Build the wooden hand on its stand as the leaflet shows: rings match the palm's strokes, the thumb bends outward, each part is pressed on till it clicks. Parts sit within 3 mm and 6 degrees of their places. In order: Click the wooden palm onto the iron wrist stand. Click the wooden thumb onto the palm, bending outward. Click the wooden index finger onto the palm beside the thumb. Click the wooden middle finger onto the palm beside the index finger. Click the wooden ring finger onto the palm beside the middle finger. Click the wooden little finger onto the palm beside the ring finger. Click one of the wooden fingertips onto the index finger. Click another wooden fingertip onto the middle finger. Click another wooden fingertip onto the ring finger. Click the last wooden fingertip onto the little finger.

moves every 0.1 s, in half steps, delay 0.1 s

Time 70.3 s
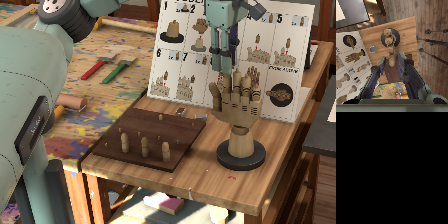C532 R524635522500600500440500420034e440608528

R466460508500496500500
R445492514500494500500
R429526519500490500500
R422550519500486500500
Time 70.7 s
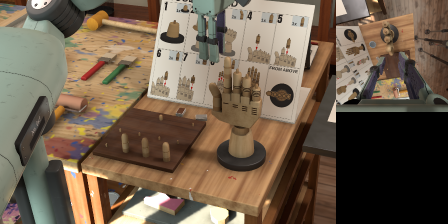C532 R515631524500600500442500418034e434605528

R417564513498482501500
R415570507498480501500
R417570500498480501500
R418572495498480501500
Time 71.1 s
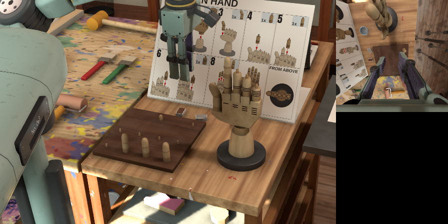C532 R496646527500600500455501411034e410611536

R417572493498480501500
R420572493498480501500
R420574493498480501500
R420572493498482501500
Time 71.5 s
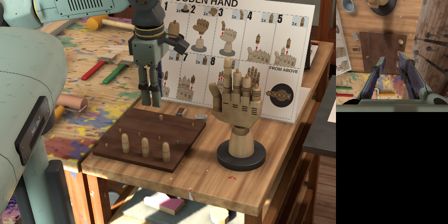C532 R479662525500600500469500405034e390617537

R425566497498486501500
R433562501498488501500
R450548503500492500500
R465534504
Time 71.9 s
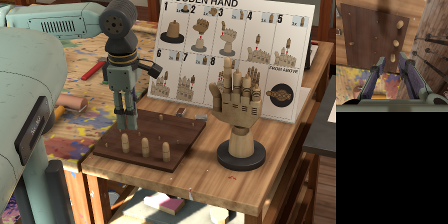C532 R466673525500600500477500403034e378622535

R481518502
hold
hold
hold
hold
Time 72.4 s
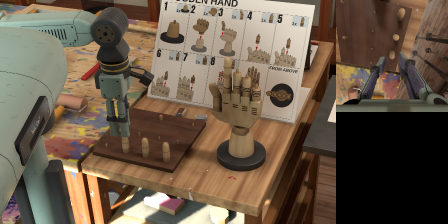C532 R462677526500600500477500403034e373625534

hold
R500512500
R500526500
R500542500
R500550500
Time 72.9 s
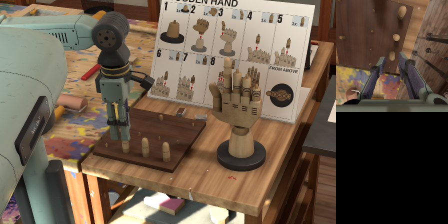C532 R462682526500600500477500403034e373627535

R501542502
R502528499
R502512499
hold
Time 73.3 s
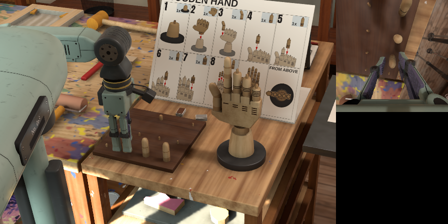C532 R463688525500600500477500403034e373630536

hold
R500500500500500500466
hold
hold
hold
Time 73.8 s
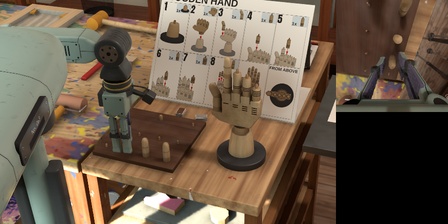C532 R463688525500600500477500403026e373630536

hold
hold
hold
hold
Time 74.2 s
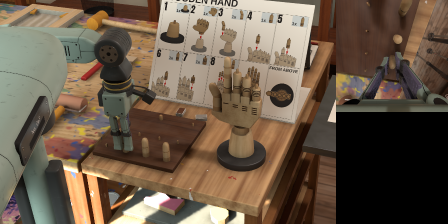C532 R463688525500600500477500403015e373630536

hold
hold
R500484500
R503466500
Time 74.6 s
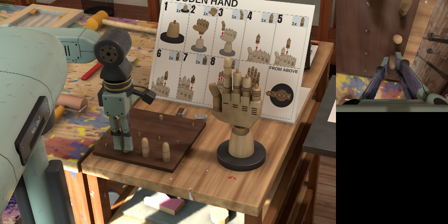C532 R463688525500600500477500403015e373630536

R519446495
R540434487
R557428476
R570428470
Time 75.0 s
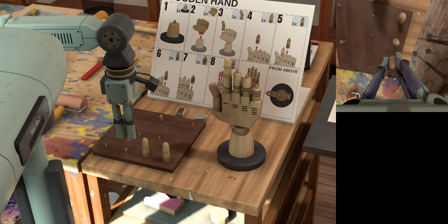C532 R468676524500600500477500403014e381622536

R575430466e589474515
R577434462e596488517
R578438461e596480507
R578438463
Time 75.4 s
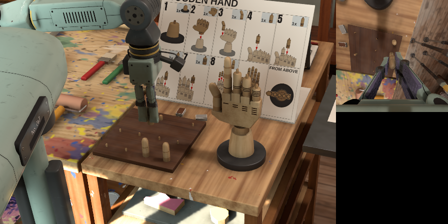C532 R482663517500600500477500403014e395618538

R582436465e600476492
R583440470e602490492
R587442476e601486484
R588442483e594474471
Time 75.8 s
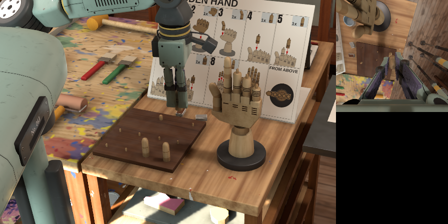C532 R501649509500600500477500403014e421612536

R590442492e591472464
R589446505e587478462
R588450523
R583458540
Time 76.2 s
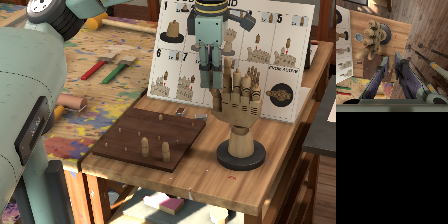C532 R520636508499600499477499403014e440607527

R559474551
R530488553
R504500542
R489506526
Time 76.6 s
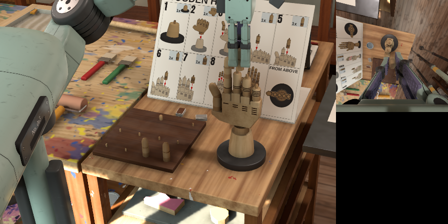C532 R530631517500600499477499403014e448607523

R487506512
hold
hold
hold
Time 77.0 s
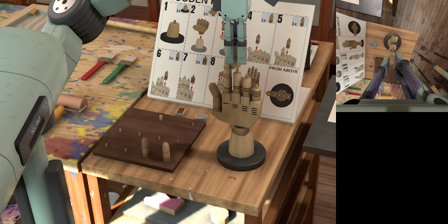C532 R529632520500600500477500403014e446608525

hold
R501504502
R501508502
R501514502
R500516500
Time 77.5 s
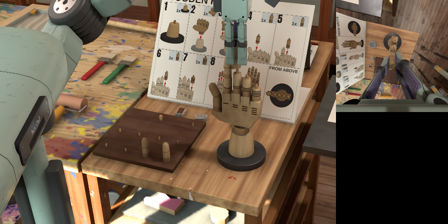C532 R529633520500600500477500403014e446608525

R500518500
R498520501
R498520501
R500520503
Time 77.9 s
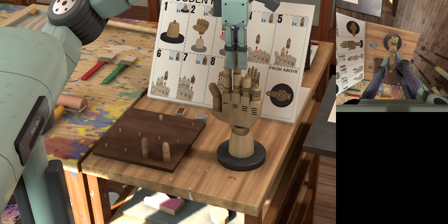C532 R529636520501600500477500403014e445609526

R500514503
hold
R500510503
R498506501
R498502501
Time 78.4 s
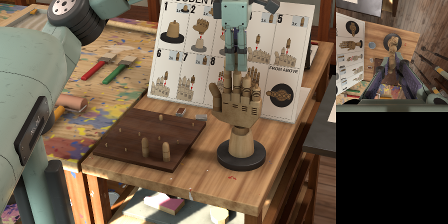C532 R529636520501600500477500403014e445609526

R498500501
R498498501
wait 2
R498498501500500500510
hold
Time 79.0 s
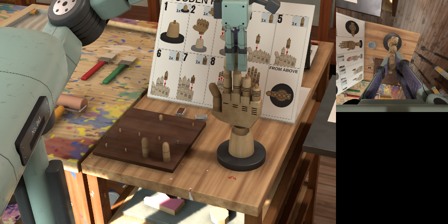C532 R529636520500600500477500403016e445609526

hold
hold
R500492500501500502509
R497476500
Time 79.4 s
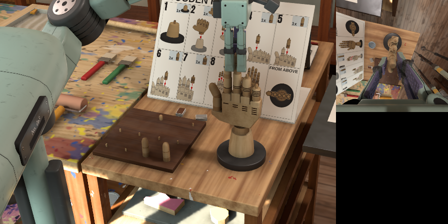C532 R529635520500600500477500403028e445609526

R486460501
R466454505
R443474511
R419506519
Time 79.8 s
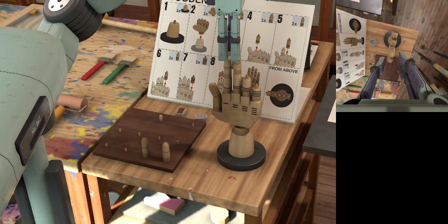C532 R522628521500600500477500403034e440605526

R409540522
R405562520
R410574513
R418576507
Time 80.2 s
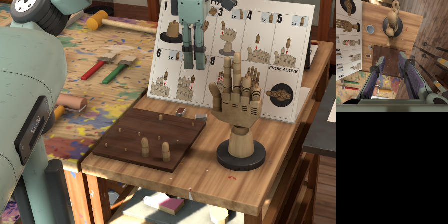C532 R505637525500600501477501403034e424609533

R418582502
R422584497
R424588490
R429588483
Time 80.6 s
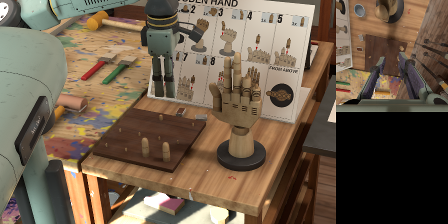C532 R486657525500600501477501403034e400620540

R439584479
R449582479
R465568484
R483548491e482530506
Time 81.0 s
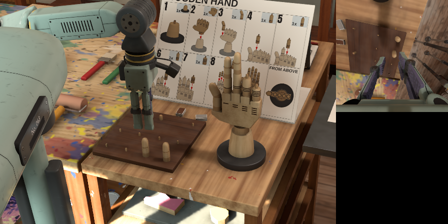C532 R476672521500600501477501403034e390626541

R495526496
R499510498
hold
hold
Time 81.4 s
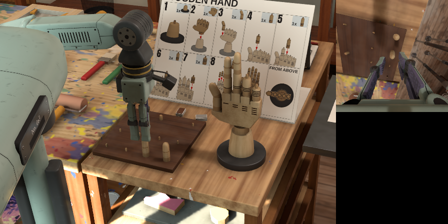C532 R475677520500600500477500403034e388630541

hold
hold
R502512499
R502526499
R500544500
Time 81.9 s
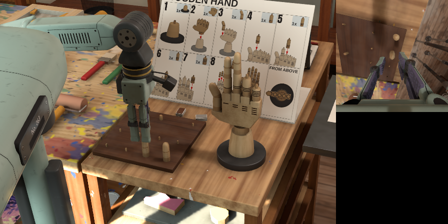C532 R475679520500600500477500403034e388631542

R500552500
R500544500
R500528500
R500512500
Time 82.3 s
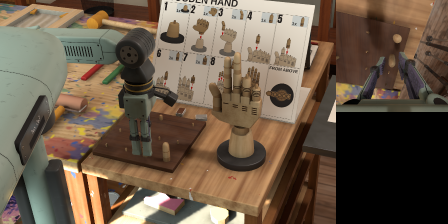C532 R475688520500600500477500403034e388635543

hold
hold
R500500500500500500466
hold
hold
